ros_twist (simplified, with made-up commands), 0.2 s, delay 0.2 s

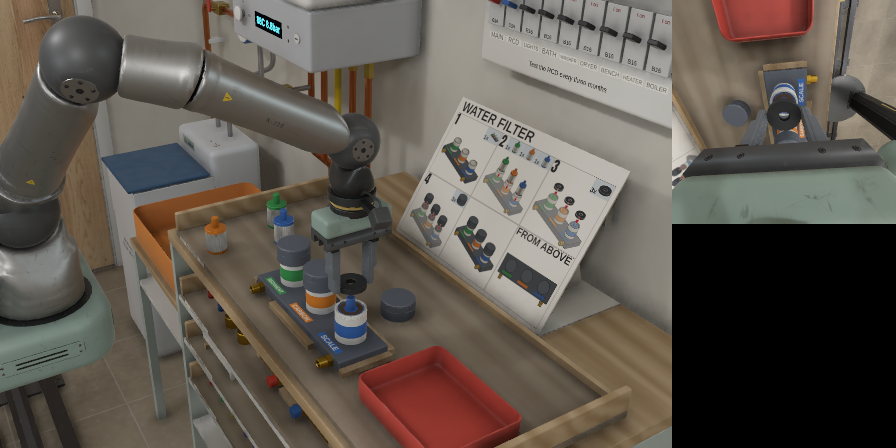R 446 -311 139, 0 0 -100, -100 0 0, 48. Camera -64 -1145 752, 44 76 -47, 86 -50 0

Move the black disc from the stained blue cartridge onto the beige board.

twist: {linear: {x: 0.154, y: -0.065, z: -0.012}, angular: {x: 0.00, y: 0.00, z: 0.00}}
gripper: {position: 0.038}
